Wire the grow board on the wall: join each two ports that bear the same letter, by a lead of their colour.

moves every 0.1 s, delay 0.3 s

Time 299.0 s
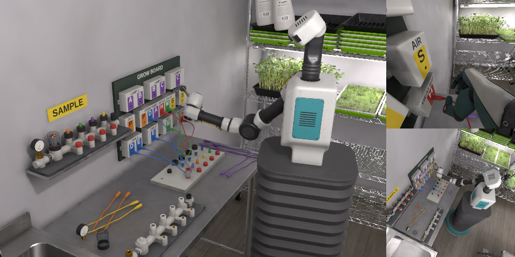C524 R497709760456581538565500576010t518530606i518565608m506544574r490540566l479539559e568688680

R502498498t499494500i499506500
R506497497t497485504i497517505
R512496495t496485508i498516507
R523495490t497487507i499513507
R533493485
R544492480499499499500t501495502
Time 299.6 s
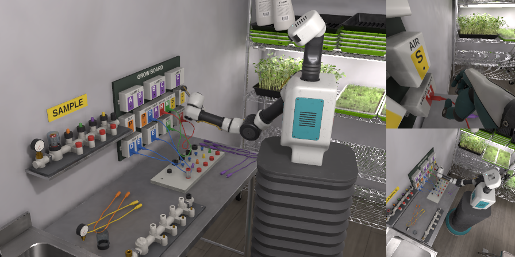C524 R498709759456581538565500576025t516520609i516576611m506544575r490540566l479539559e569689680

R552493480499497498500t500498501
R556500491498492497500t501499501
R555509505497488496500
R542525518497488495500
R525540523496490495500
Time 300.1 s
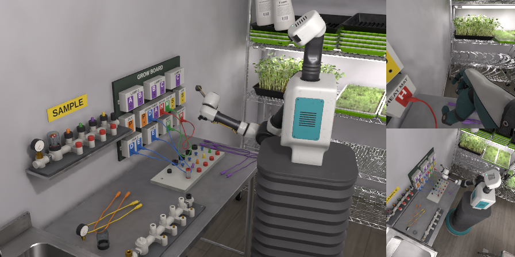C524 R519706751455582536563500578040t515509615i515585616m506544575r490540566l479539559e587698681

R509547517497494497500
R499545506
R496534498500499499500
R497519497
R499508498
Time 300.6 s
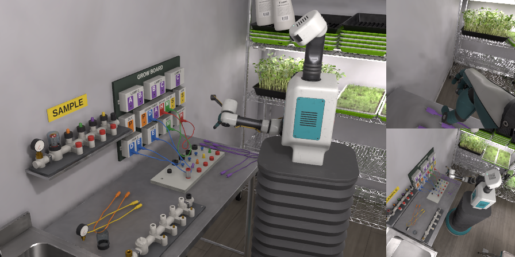C524 R534724760456586524548501587040t515509616i515585616m506544575r490540566l479539559e615695693

hold
hold
hold
hold
hold
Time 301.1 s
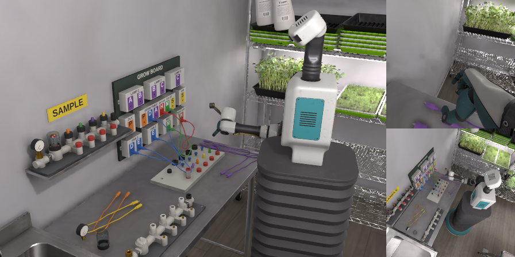C524 R533732759456587524548500588040t515509616i515585616m506544575r490540566l479539559e613698688

R499499499
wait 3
Rt501510491i501488491
Rt501512491
Rt501510492i501490493
Rt501507497i501493498
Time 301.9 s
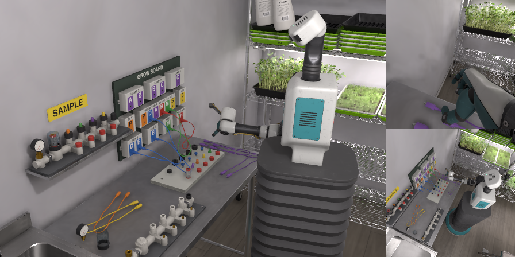C524 R533733759456587524548500588039t515510616i515584616m506544575r490540566l479539559e613698688

Rt501502499
Rt500501500
hold
Rt500503500
Rt501504499i501495499m500500499r500500499
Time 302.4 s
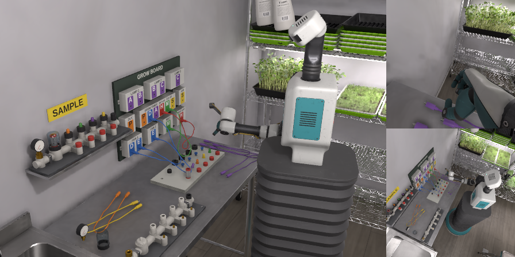C524 R533733759456587524548500588018t517523606i517568607m506544575r490540566l479539559e613698688

Rt501503500i500499500r499500500
Rt501505499i501495499r500500499
Rt500500501i500502501m500500501r500500501
hold
Ri499503501
Rt500499500
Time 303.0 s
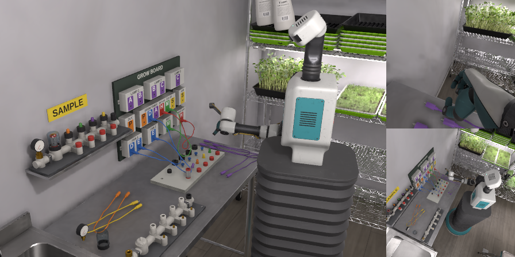C524 R533733759456587524548500588013t518527606i518565607m506544574r490540566l479539559e613698688

hold
Rr500500499
R498499499
R494501498
R488504498500501500500
R481507498500503500500
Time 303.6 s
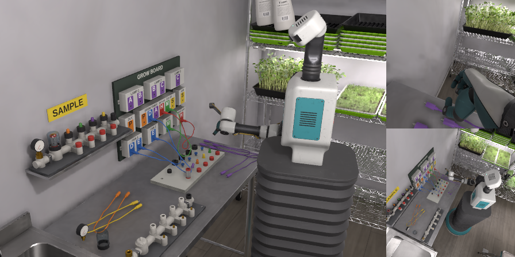C524 R533733759456587524548500588014t517526607i517568608m506544575r490540566l479539559e613698688

R477510497500503500500
R476514497500503500500
R481518497
R489522498
R496520498
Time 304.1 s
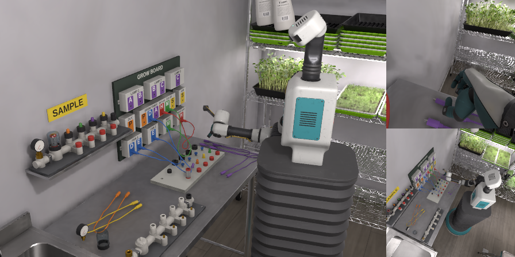C524 R524737758457587525551500586014t517526607i517568608m506544575r490540566l479539559e603700684

R500515498
R500507498
R499502497
R499501496500501500500
Rt499500500
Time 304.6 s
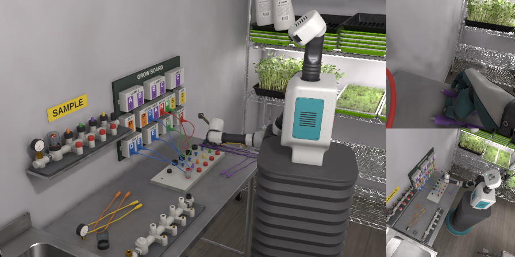C524 R520747758458587526552500585014t518526606i517567608m506544575r490540566l479539559e595701679

R500501498500500500500
hold
Rt500504500i501495500
hold
Rt500504500i500495500
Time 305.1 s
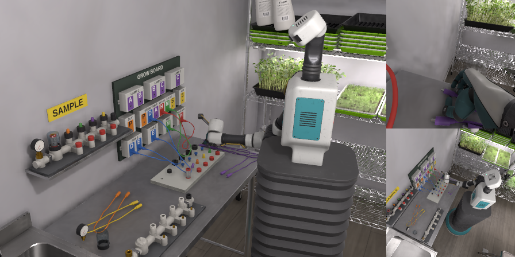C524 R520747757457587526552500585014t518527606i517568608m506544575r490540566l479539559e594701679

Ri500495500
Ri500495500
Rt499498500
Rt499497500i500496500
Ri500496501
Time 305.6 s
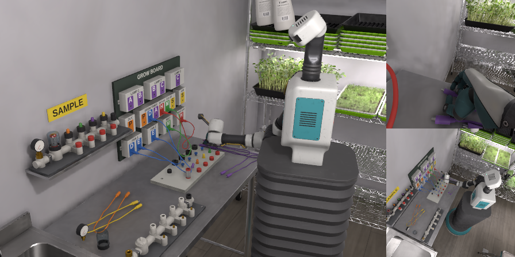C524 R520747757457587526552500585006t518531606i518561607m506544574r490540566l479539559e594701679

R500500498i500496501
Ri501496501
Ri501495500
Ri501495500
Rt500504500i500497498m500500499
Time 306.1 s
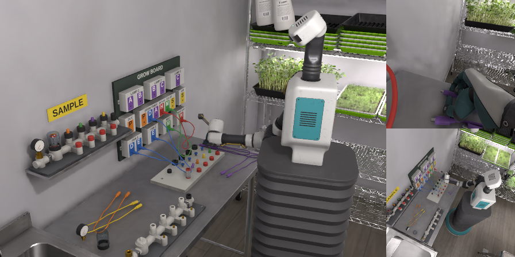C524 R520747757457587526552500585006t517529606i519556608m506544574r490540566l479539559e594701679

Rt501509497i501493495m500500497r500500497l500501498
Rt501513495i502489492l501500497
Rt501512495m500500497r500500497l501501497
R501498499m500500497r500500497l501501498
R501494499m500500497r500500497l500500498
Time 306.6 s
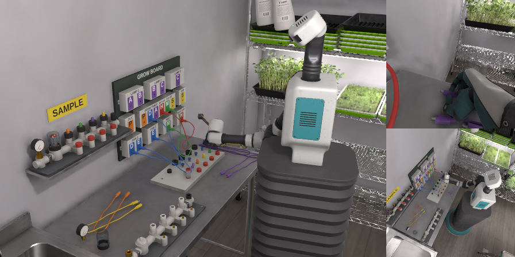C524 R519747757457587526552500585002t518532606i519554608m506544573r490540564l478539558e594701679

R501490499m500500497r500500497l500500498
R500485499t500506496i502490495m500500497r500500497l500500498
R501481499t500503497i501493496m500500497l500501498
R501474499m500500497r500501498l500501498
R500471499m500500497r500501498l500501498
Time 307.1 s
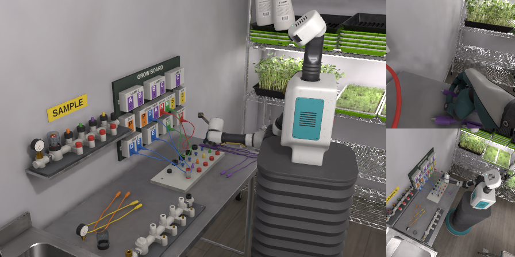C524 R520745757457587526552500585001t518533607i519554609m506544568r490540560l479540554e595701679

R500472499
R500477499m500501498r499501499l500501499
R500483499
R500489499
Rr500502499
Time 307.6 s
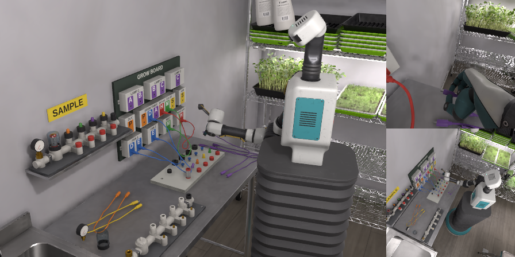C524 R520732757457587526552500585001t518533607i519555609m506544564r490541557l478541551e596700681

hold
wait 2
R500492499t500504497i502491494
R499483500t500508495i503488492m500500501r500500501
R499468500501501500500t500509494i503487491
R497456499502501500500
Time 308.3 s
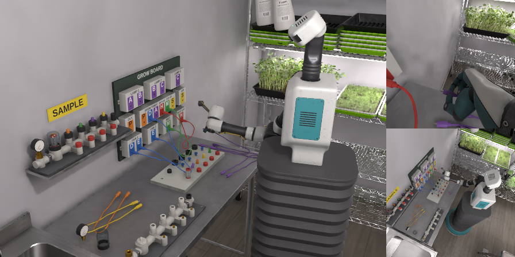C524 R520729757457587526552500585002t518533607i519555609m506545563r490543556l478542551e596700683

R491445498502501501500t500509495m500500499r500500499
R483439497502501501500
R477437495502501501500
R474439493501501501500
R473439492500501501500
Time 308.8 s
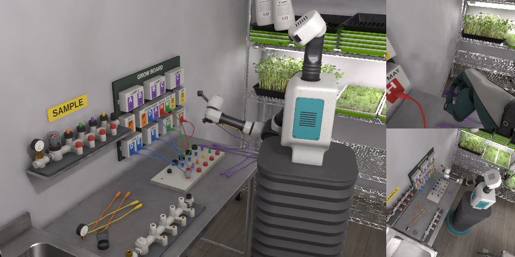C524 R518712757457586528553499585002t518533607i519555609m506545563r490543556l478542551e593697686

R473440491500501501500
R475442490
R478448491500500501500
R479460495
R481474499499500501500
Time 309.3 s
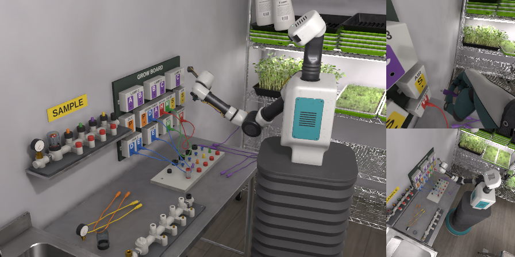C524 R504680754456585530555499584002t518533607i519555609m506545562r490543556l478542551e569686685

R484489502
R488498503500500501500
R494501502
hold
hold
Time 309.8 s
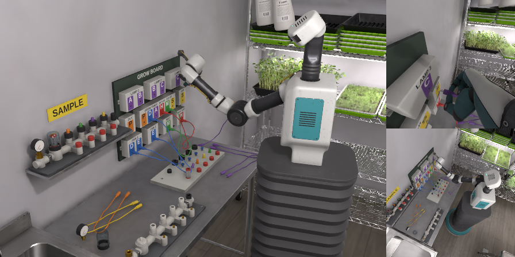C524 R493663753455585529555500584002t518533607i519555609m506545562r490543556l478542551e554673683

hold
hold
hold
hold
R502498499
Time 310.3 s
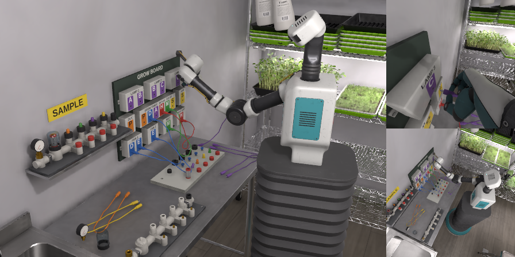C524 R492664754455584529555500584002t518533607i519555609m506545562r490543556l478542551e553672683

hold
hold
R501498498
hold
hold
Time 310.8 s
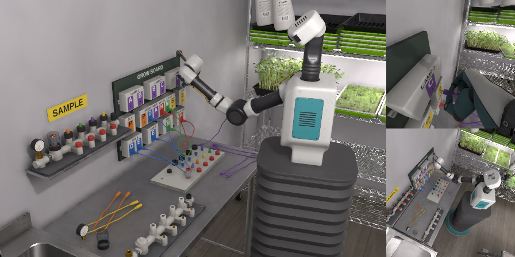C524 R492664754455584529555500584002t518533607i519555609m506545562r490543556l478542551e553672683

R499499499
R498500501
R496501503
R495501504
R493500504501501501500
R493500504
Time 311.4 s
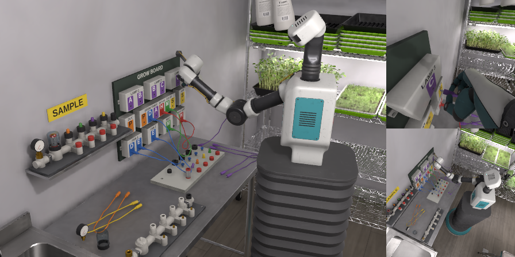C524 R491665754455584529555500584002t518533607i519555609m506545562r490543556l478542551e553672683

R494500503
R495498502
R497496500500500500500
R498495499t500510494i503485490
R498496499t502513492i504483488
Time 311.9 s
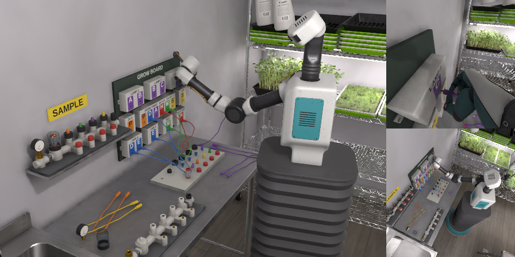C524 R488666757455584530556500583002t518533607i519555609m506545562r490543556l478542551e552670683

R498496498t502515491i504481486
R498495498t503517489i505479484
R498495498t503520488i505477482
R498495498t503522486i506476480
R498495498
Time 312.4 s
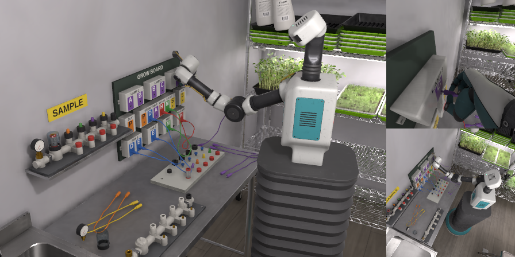C524 R487665757455584530556500583001t517533607i519555609m506545562r490543556l478542551e551668683

R498495498
R498495499
hold
R499496500
R499496500
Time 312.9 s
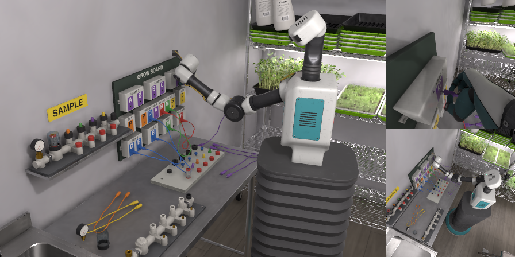C524 R487664757455584530556500583001t517534607i519555609m506545562r490543556l478542551e550667683

R499497500
R498497500
hold
R499497500
hold
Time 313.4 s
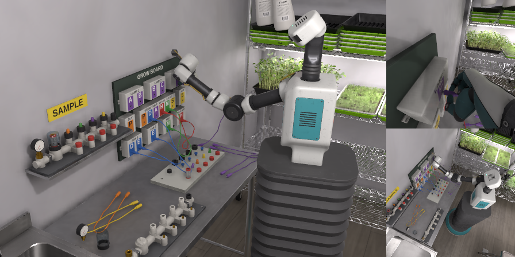C524 R486664757455584530556500583001t516534607i519555609m506545562r490543556l478542551e550667683

Rt505522485
hold
hold
R499498499500501500500
R498499499500502500500
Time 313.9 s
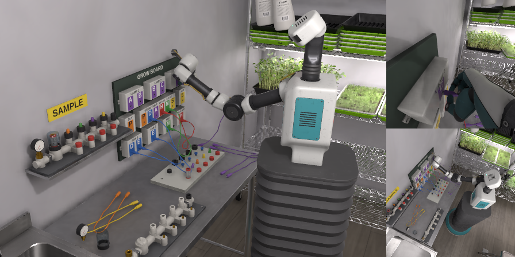C524 R486664757455584530556500583001t516534607i519555609m506545562r490543556l478542551e550667683

R496498500500503500500
R493498502
R492498504
R491498504
R491499504501499502500
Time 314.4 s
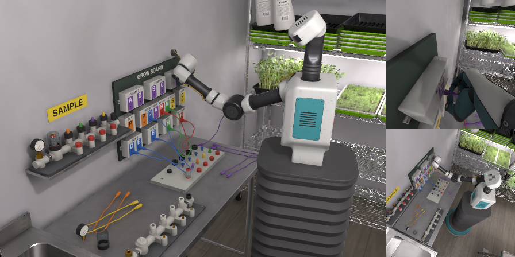C524 R486664757456584531558500582001t516534607i519555609m506545562r490543556l478542551e549666683

R491500504502497503500
R492500503501497501500
R493498503499498498500
R492498502498501497500
R492498502499504498500
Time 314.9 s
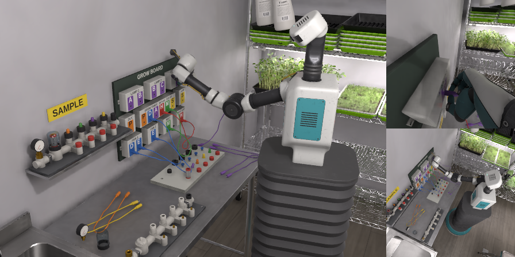C524 R484664758454583532557500582001t514534607i519555609m506545562r490543556l478542551e548665683

R492499501501504501500
R492500502502502504500
hold
R493499503500497500500
R494499502499497498500
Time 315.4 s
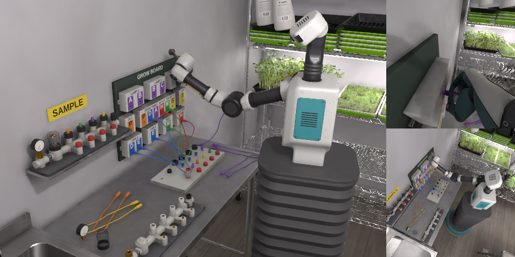C524 R484664758457584532560500580001t514534607i519555609m506545562r490543556l478542551e547662682

R496499501
R497499500
hold
hold
R497499500i505477482
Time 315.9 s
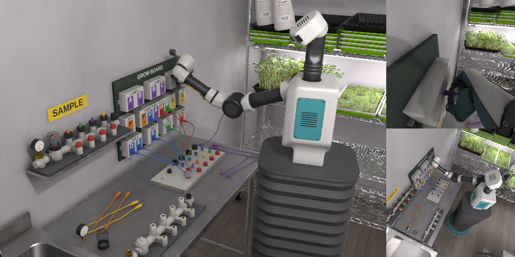C524 R484664758456584532558500581001t514534607i519555609m506545562r490543556l478542551e547664683

R498499500t503511494i503488492
R500498500t500499500i500499500
Rt500497500i500502500
Rt500495500i500504500
R503496498t501493501i499510499m500499503r500498502l500499502
R507492495t503493501i499509499m500499506r500499504l500499503
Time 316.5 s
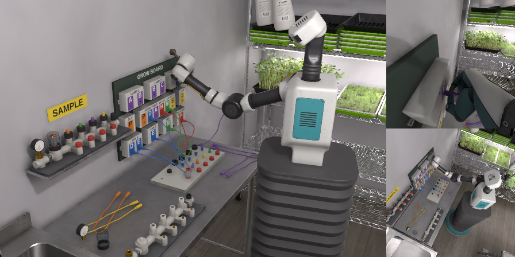C524 R484663758456584532558500581002t514533607i518556609m506545562r490543556l478542551e548664683

R512486491t503500499i499505499m500500507r500497505l501498506
R515483490t502503499m500500506r500499506l500499504
R517481489t501504499i500499500m500500506r500500504l500500502
R516482490r500501503l500500502
R512486492r500500502
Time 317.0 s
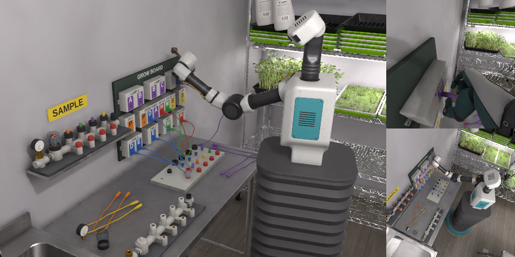C524 R487660757456584531558500581013t517527607i517565608m506544569r490540561l478540555e549665683

R508490495m500500501r500500502
R505494497l501500501
Rr500500501
R501498498
Rl500499501
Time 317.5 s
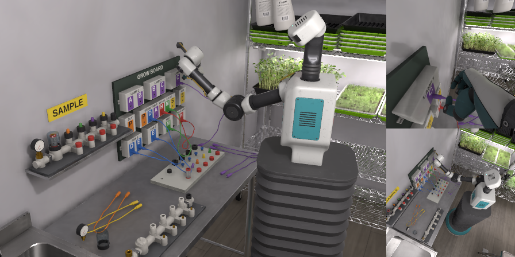C524 R493654753456584531558500581009t517530607i518565608m506544574r490541565l478540558e550667683

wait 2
R501500495t500497500i500503500
R502503490500499500500
R504508482500499499500t500497500
R505513475
R508520467500499498500
R511525464499499498500
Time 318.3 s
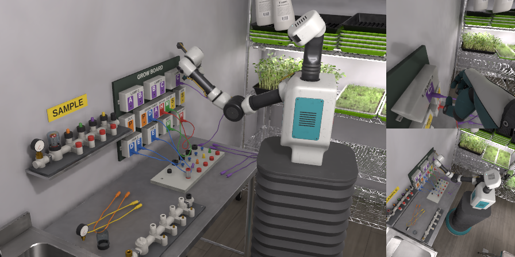C524 R494655752456584531558500582013t517528607i518567608m506544574r490541566l479539559e550668683

R512533466498500498500
R512540471497501498500
R509546480497501497500
R506548489498500496500
R505550496498499497500
